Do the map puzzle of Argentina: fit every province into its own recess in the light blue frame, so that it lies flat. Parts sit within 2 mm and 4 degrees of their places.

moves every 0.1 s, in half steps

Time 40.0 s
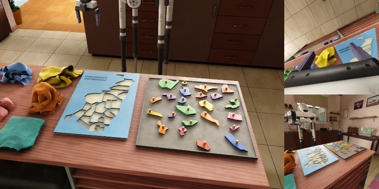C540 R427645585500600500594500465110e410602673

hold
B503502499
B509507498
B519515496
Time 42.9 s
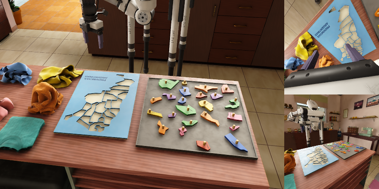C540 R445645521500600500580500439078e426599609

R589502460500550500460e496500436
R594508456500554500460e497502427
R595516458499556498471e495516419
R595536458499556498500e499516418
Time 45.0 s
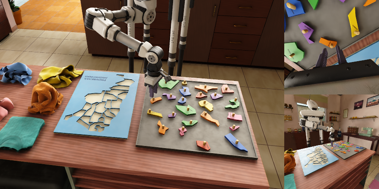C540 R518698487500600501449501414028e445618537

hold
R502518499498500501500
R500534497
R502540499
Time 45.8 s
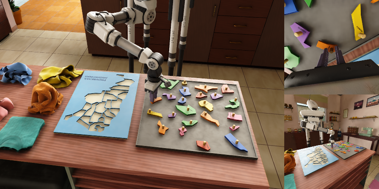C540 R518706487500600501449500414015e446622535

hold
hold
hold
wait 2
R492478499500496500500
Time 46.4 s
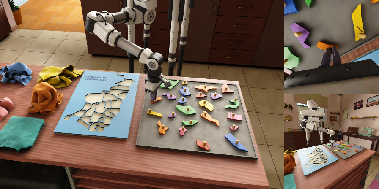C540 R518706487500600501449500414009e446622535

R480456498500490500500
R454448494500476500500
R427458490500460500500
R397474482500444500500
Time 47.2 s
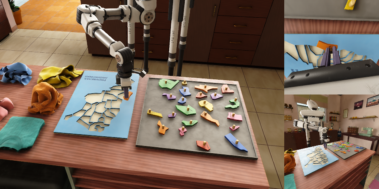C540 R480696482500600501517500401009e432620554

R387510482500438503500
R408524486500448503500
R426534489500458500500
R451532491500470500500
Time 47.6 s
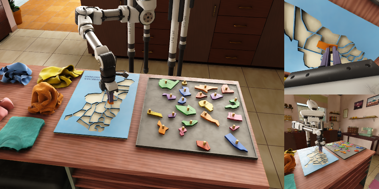C540 R462701479500600501550501413009e428624560

R469522494500482500500
R487512497
hold
hold
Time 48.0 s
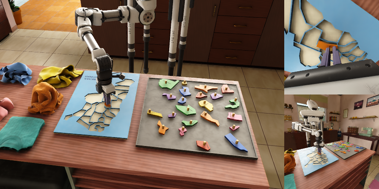C540 R459703478500600501554501416009e427626561

hold
hold
R500506500
R501512502500498500500
R501516502
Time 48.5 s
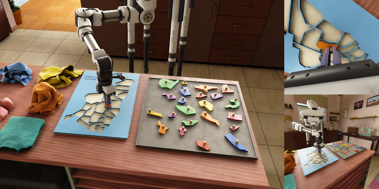C540 R459705479500600501555501416009e427627560

R500512500
hold
hold
R500500500
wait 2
R500504500
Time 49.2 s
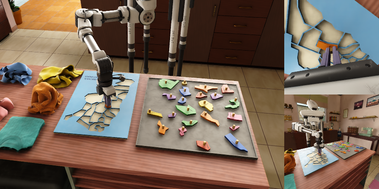C540 R459706478500600501555501416009e427628560

R500506500500500500519
R500506500
hold
hold
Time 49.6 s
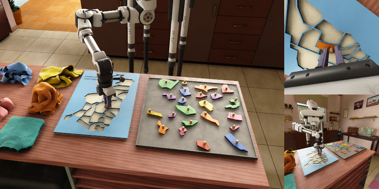C540 R459707479500600501555501416027e427628560

hold
hold
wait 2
R504478499
R510456497
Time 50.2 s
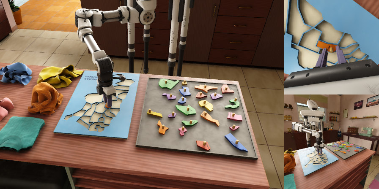C540 R460705478500600501555501416028e427628560

R530450493500502500500
R557462487500504500500
R587478477500504500500
R609490472500504500500
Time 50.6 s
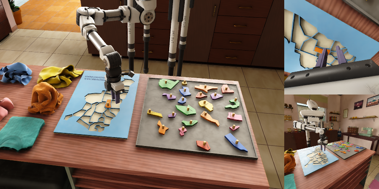C540 R473698475500600500553500415028e431623555

R624498470500506500500
R625500469500506500500
R621500470500506500500
R610502474
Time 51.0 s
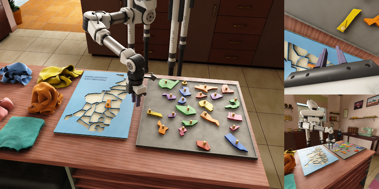C540 R498697469499600501549501413028e442623540

R590508477499504498500
R570512481
R547514487
R528510493500502500500
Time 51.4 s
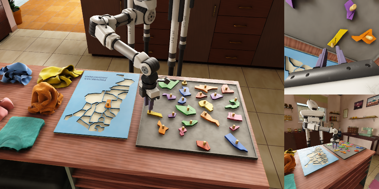C540 R511700465499600500548501412028e451625531

R513506497
R504502499
hold
hold
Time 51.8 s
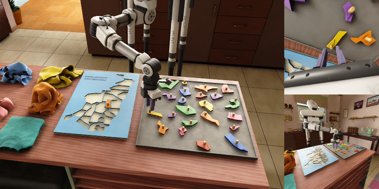C540 R512700465499600500547501412028e452625529

hold
R500512500
R500526500
R500530500
R500524500500500500472
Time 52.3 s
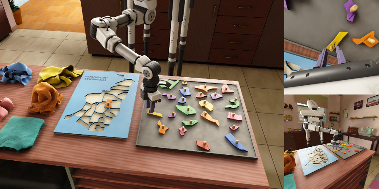C540 R512704465499600501547501412028e452628529

R500516500
hold
R499504498
hold
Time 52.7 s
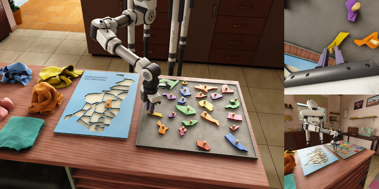C540 R512706465499600500547501412020e452629529

R500500500
hold
hold
hold
R492478499
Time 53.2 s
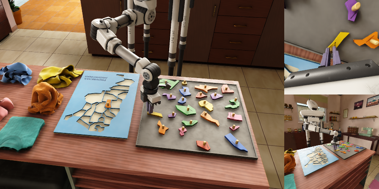C540 R512707465499600500547501412009e452629529

R480456498500502500500
R455448493500506500500
R429456489500508500500
R398474483500510500500
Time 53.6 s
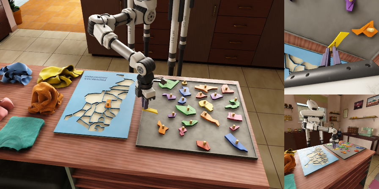C540 R504698464499600500544500410009e448624533

R380488480500512500500
R371498479500514500500
R368500479500514500500
R368500479500514500500
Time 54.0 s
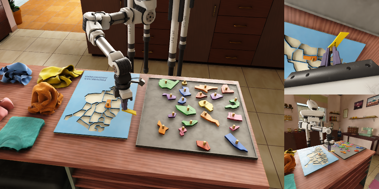C540 R478696460500600500536500407009e440624541

R368500479500514500500
R368500479500514503500
R370502478500514503500
R378506479498512501500
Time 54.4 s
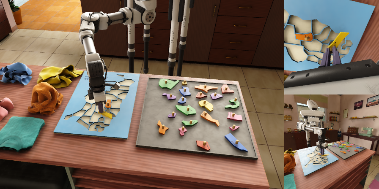C540 R451696456500600501526501403009e438627544

R389514482500510500500
R408526486498508501500
R429536489500508503500
R454536491
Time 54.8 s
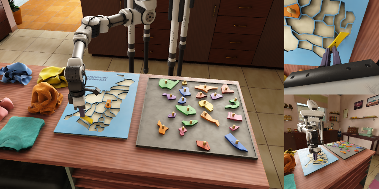C540 R431701453500600501520501402009e438632542

R474526493500504500500
R487514497
hold
hold
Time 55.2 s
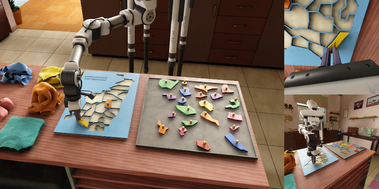C540 R428705452500600501518501402009e440634541

hold
R502502499
R502506499
R500510500
R500510500
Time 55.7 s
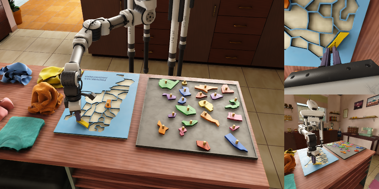C540 R428706452500600501518501402009e440635540

R500506500
hold
hold
R500504500
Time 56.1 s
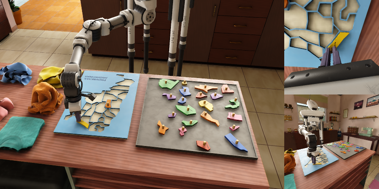C540 R428706452500600501518501402009e440635540

R500506500500500500519
R500506500
hold
hold
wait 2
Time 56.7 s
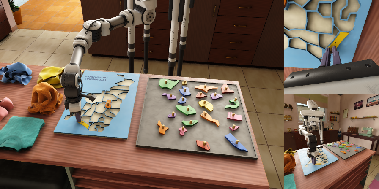C540 R428707452500600501518501402009e440635540

hold
hold
hold
hold
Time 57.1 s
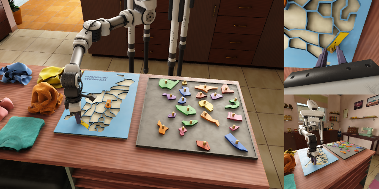C540 R428707452500600501518501402028e440635540

hold
hold
R514478499500498500500
R530458496
R560450492500496500500
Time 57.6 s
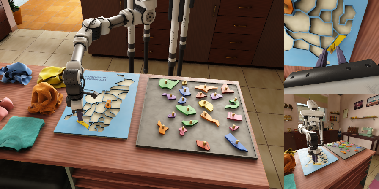C540 R431703452500600500519501402028e440633541

R585460490500496500500
R611478486500494500500
R622490485500494500500
R631498483500494500500
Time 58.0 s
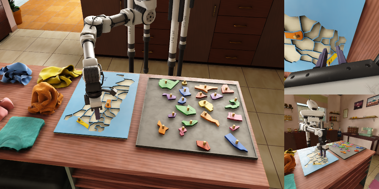C540 R455698448499600500523500403028e442629538

R628500482502494499500
R628500482502494499500
R628500482500494500500
R629500484500494500500
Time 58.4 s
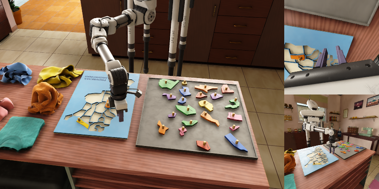C540 R478698445499600501527501404028e451628530

R629500484499494498500
R628500482499494498500
R627500484500492500500
R619500484
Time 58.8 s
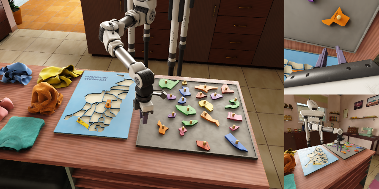C540 R507698441499600501532501405028e464628521

R608502486500494500500
R588506487
R569512489499496498500
R546514493
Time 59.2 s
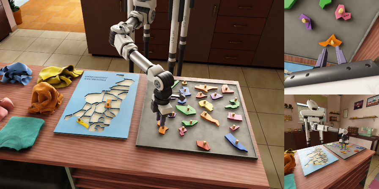C540 R524699439499600501534501406028e476630515

R529512497
R512506498
hold
hold
hold
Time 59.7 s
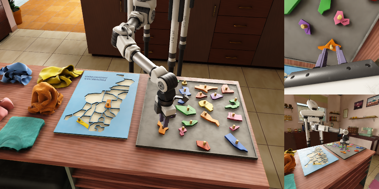C540 R527700438500600500534500406028e479631514

R500512500
R500526500
R500530500
R500524500500500500472
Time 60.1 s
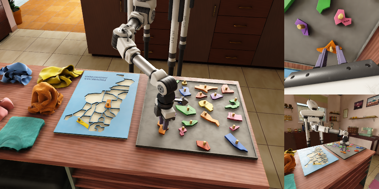C540 R527704438500600500534500406028e479633514

R500514500
R500508500
R500504500
hold
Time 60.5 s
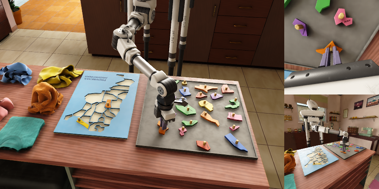C540 R527706438500600500534500406009e479634514

hold
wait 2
R494480502
R483458504500498500500
R456448510500494500500
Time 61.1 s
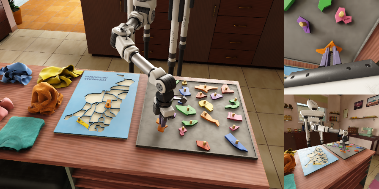C540 R524701439499600500535500406009e478632514

R433458516502492499500
R407474522502490499500
R391488528500486500500
R381498531500486500500
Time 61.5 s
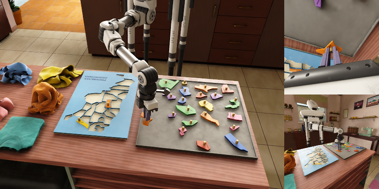C540 R505696444500600500543500410009e463628521

R378500531501486502500
R378500531501486502500
R379500530501486502500
R388504528500486500500
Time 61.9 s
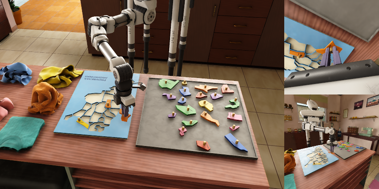C540 R480696450500600500552500414009e448627532

R398512524500488500500
R417526522500490500500
R433536516501492502500
R456534510500494500500
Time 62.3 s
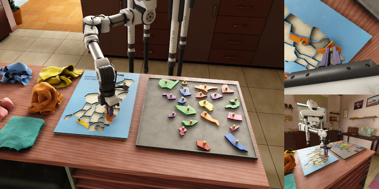C540 R464702455500600501558501418009e440629540

R474524506500496500500
R487512503
R496504501
hold
hold
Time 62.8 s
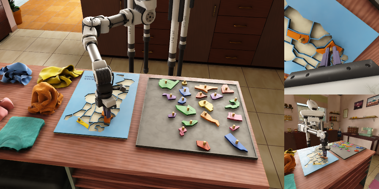C540 R461704455500600501559501419009e439631541

R500502500
R500506500
R500510500
R500510500
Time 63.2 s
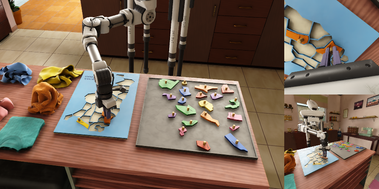C540 R461706455500600501559501419009e439632541

hold
R500502500
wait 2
R500504500
R500506500498500501519
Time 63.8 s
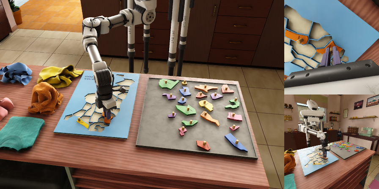C540 R461706455500600500559501419009e439632541

R500506500
R500502500500500500500
hold
hold
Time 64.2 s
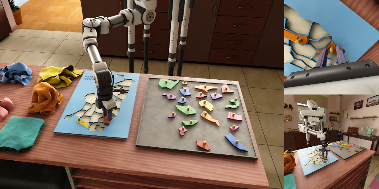C540 R461707455499600500559500419028e439632541

hold
R508478501500498500500
R520458502500492500500
R544452503500482500500
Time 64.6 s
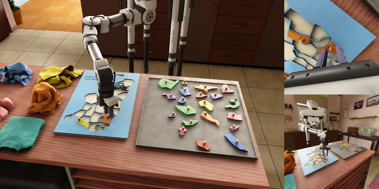C540 R464702455499600500562500421028e439630541

R566462505500470500500
R595478505500458500500
R612490506500450500500
R623498507501446502500
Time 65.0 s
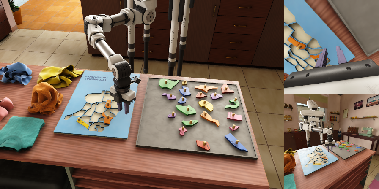C540 R484698456499600500583500444028e443627537

R623500507501446502500
R624500509502444499500
R624500509502444499500
R623500507500446500500
